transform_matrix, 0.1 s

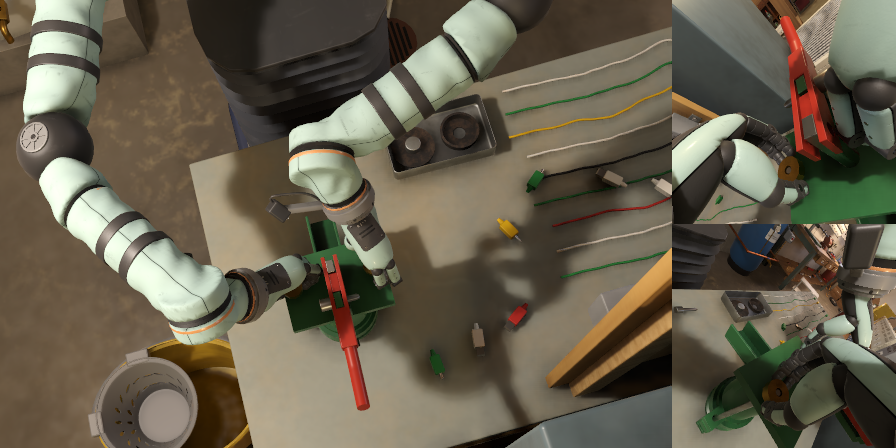R 572 -105 219, 0 1 -100, -28 96 1, 21, tips 13 23 104, 20 56 105, 5 57 105. L 573 7 218, 0 0 -100, -92 -39 0, 26, tips 13 -19 105, 20 -58 105, 5 -57 105. Base. Camera 879 -21 1303, -33 0 -94, 26 96 -9
right matrix: -0.960 -0.279 -0.002 0.572 -0.279 0.960 0.010 -0.105 -0.001 0.010 -1.000 0.219; gripper: 0.021; thumb: 0.013 0.023 0.104; index: 0.020 0.056 0.105; middle: 0.005 0.057 0.105
left matrix: 0.389 -0.921 -0.001 0.573 -0.921 -0.389 -0.004 0.007 0.003 0.002 -1.000 0.218; gripper: 0.026; thumb: 0.013 -0.019 0.105; index: 0.020 -0.058 0.105; middle: 0.005 -0.057 0.105
base: 0.000 0.000 0.000

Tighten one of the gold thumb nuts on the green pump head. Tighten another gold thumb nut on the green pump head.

right matrix: -0.994 0.109 -0.007 0.571 0.109 0.994 0.001 -0.105 0.007 0.000 -1.000 0.220; gripper: 0.004; thumb: 0.017 0.058 0.086; index: 0.018 0.038 0.098; middle: 0.004 0.040 0.097
left matrix: 0.016 -1.000 -0.003 0.572 -1.000 -0.016 -0.002 0.007 0.002 0.003 -1.000 0.218; gripper: 0.010; thumb: 0.015 -0.037 0.100; index: 0.019 -0.051 0.103; middle: 0.005 -0.049 0.102
